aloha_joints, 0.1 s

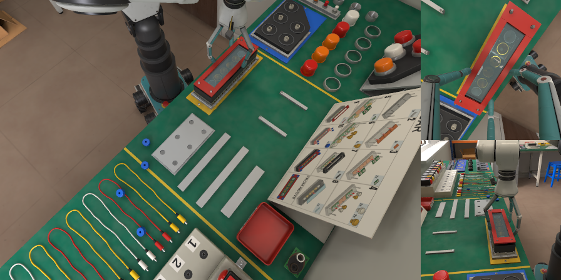R joints 123 -7 -110 104 -69 64 80, 308 186 856, 0 0 -100, -93 -36 0, 98, tips 0 -59 199, 46 28 200, -45 27 199. Torso joints 254. Base. Camera 756 -139 1483, -31 17 -93, 50 87 -1
[2.143, -0.125, -1.912, 1.813, -1.199, 1.109, 1.404, 0.56, 0.000, -0.059, 0.199, 0.046, 0.028, 0.200, -0.045, 0.027, 0.199, 0.254, 0.000, 0.000, 0.000]

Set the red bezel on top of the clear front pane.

[2.138, -0.129, -1.918, 1.811, -1.205, 1.104, 1.406, 0.48, 0.000, -0.056, 0.199, 0.046, 0.026, 0.200, -0.045, 0.026, 0.199, 0.254, 0.000, 0.000, 0.000]
